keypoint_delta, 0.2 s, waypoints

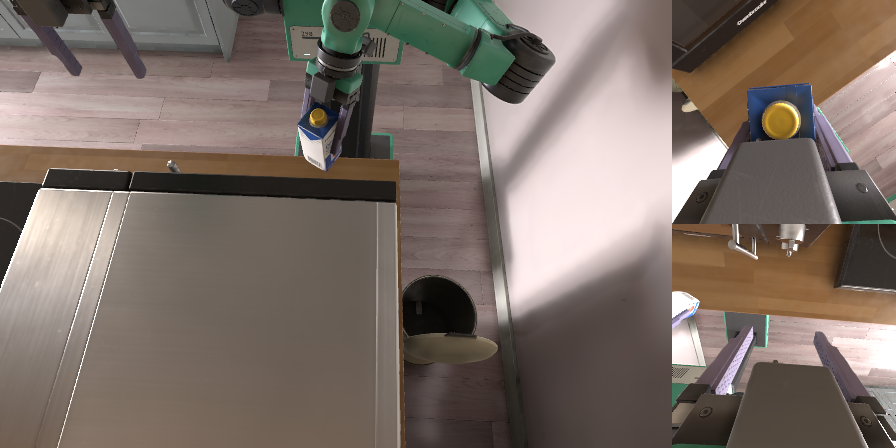R -317 426 429, 0 100 0, -100 0 5, 80. L -28 612 445, -20 94 -28, -83 -1 56, 55. Camera 1632, 0 91 41, 100 0 0

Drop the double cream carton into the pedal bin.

R501500500499500500499500500 L552500494512504499510503513
